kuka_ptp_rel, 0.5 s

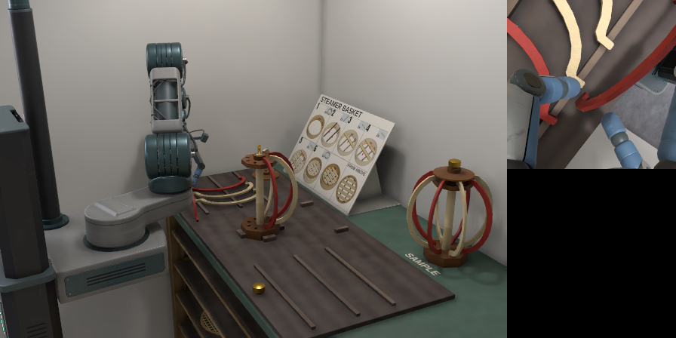R joints -14 -53 31 100 7 65 -108, 376 337 62, -6 -27 -96, -98 20 0, 40, tips 0 -30 158, 124 0 139, 0 30 157, -124 0 138. Torso joints 574. Base. Camera -287 -1317 753, 45 82 -35, 87 -49 -2

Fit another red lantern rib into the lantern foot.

PTP_REL {A1 0.02, A2 0.09, A3 -0.04, A4 0.32, A5 -0.61, A6 -0.19, A7 1.18}
GRIP(26.4)
SET_thumb({thumb_x 0.0, thumb_y 9.1, thumb_z 0.1})
SET_middle({middle_x 0.0, middle_y -7.3, middle_z -0.4})
